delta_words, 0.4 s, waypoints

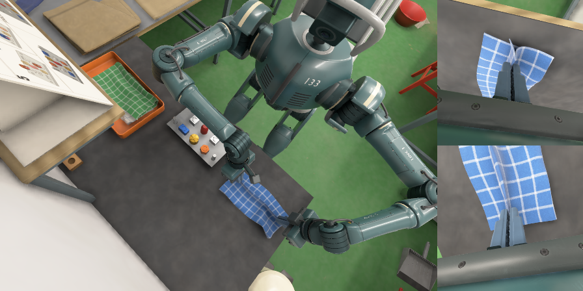R 195 759 174, 24 94 -24, -71 0 -70, 2. L 335 758 35, -25 94 24, -71 -1 -71, 2. Base. Camera 800, 15 92 36, 99 -16 0

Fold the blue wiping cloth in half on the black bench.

R left 3 down 8 near 3 open 1 L left 3 down 8 near 3 open 1 B500500500
